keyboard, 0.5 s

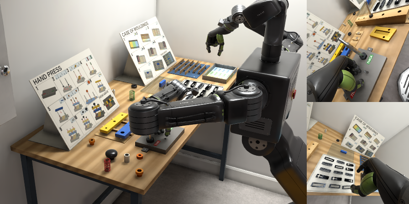R 302 597 1810, 0 100 -1, -69 1 72, 27, tips 15 18 125, 15 76 126, 7 44 74, -10 40 66, -21 39 60. L 59 788 1370, 5 99 -14, 57 -14 -81, 19, tips 15 -29 124, 21 -63 125, 4 -64 126, -13 -64 122, -28 -66 109. Base. Camera 828, 1 43 90, 100 -2 0

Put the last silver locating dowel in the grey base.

L> f1 x1 middle 0 0 -1
